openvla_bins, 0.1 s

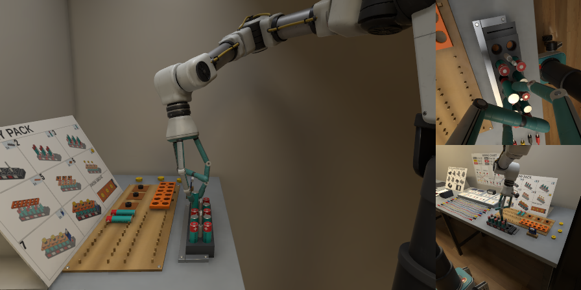R -64 128 615, 17 98 5, 77 -10 -63, 43, tips 0 53 154, 13 6 203, -14 6 202. Base. Camera 351, 5 -98 -21

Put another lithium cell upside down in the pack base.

128 130 128 128 128 128 40 128 128 128 128 128 128 128 128 128 128 128 128
